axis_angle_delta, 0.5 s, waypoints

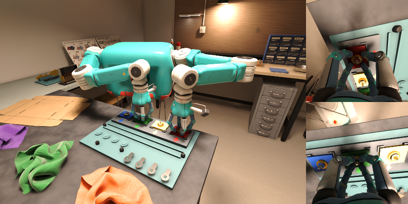R 395 127 847, 1 0 -100, 94 35 1, 14, tips 0 -13 121, 15 0 122, 0 14 122, -15 0 122. L 447 299 845, 0 0 -100, 96 29 0, 32, tips 0 23 123, 23 0 123, 0 -23 124, -23 0 123. Base. Camera 954 319 1221, -86 -22 -46, -23 97 -3

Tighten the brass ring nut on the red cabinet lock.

right position: 0.0 -0.2 2.8; rotation: 0.11 0.01 0.99 1.0; gripper: 2.4; thumb: 0.0 -0.5 0.2; index: 0.4 0.0 0.1; middle: 0.0 0.4 0.1; ring: -0.4 0.0 0.1
left position: 0.0 0.0 -0.1; rotation: 0.37 0.93 0.01 0.3; gripper: 0.8; thumb: 0.0 -0.5 0.0; index: -0.7 0.0 -0.1; middle: 0.0 0.7 -0.1; ring: 0.6 0.0 -0.1
base: 0.0 0.0 0.0
